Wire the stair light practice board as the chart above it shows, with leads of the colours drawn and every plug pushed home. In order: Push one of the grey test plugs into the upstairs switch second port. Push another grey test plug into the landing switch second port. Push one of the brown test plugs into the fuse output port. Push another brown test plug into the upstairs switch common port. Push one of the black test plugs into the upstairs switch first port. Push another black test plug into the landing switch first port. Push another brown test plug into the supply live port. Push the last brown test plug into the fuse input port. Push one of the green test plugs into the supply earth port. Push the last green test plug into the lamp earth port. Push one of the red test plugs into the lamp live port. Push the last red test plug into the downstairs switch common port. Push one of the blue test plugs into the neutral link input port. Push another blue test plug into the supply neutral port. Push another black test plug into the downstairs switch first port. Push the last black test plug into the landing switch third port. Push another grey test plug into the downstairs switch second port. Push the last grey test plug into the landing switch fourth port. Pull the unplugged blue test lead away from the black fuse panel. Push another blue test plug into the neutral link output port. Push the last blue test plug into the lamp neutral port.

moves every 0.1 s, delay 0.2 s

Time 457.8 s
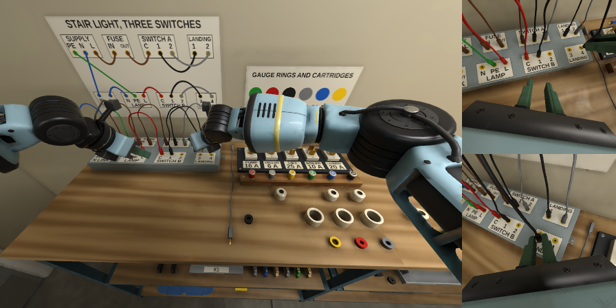C542 R470590364463575555583500556013e558538298 L429581339522585547587505451024e364527256 E500542

R497505505 L486493469490514507500e494497487
R499503502 L487494472491513506500e496495489
L490495478493510505500e498497493
L494497487495506504500
L498498495
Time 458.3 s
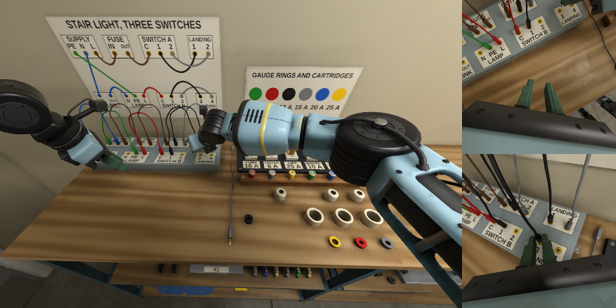C542 R468594367463574555583500556013e554541298 L422577323521594526571504430024e360526249 E500542

hold
hold
hold
hold
R500502500500500501500
R499504499
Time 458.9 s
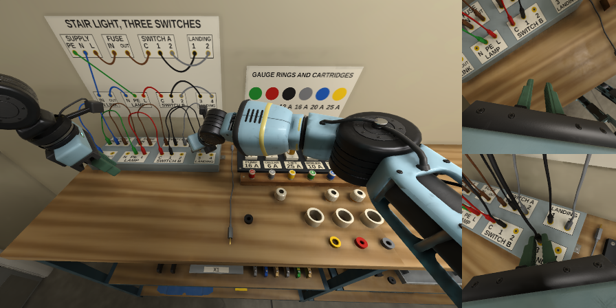C542 R468594367463574555583500556013e554540298 L421576321519596523569504428024e361525249 E500542

R499505499500500501500
R499505500
R500505500
R500505500
R500506500
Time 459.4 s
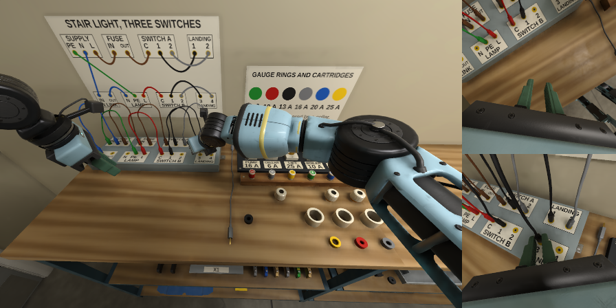C542 R468596367462574555583501556013e555542298 L421576321519596523569504428024e361525249 E500542

R500505500e498500500
R500503500e498498500
hold
hold
R500507500
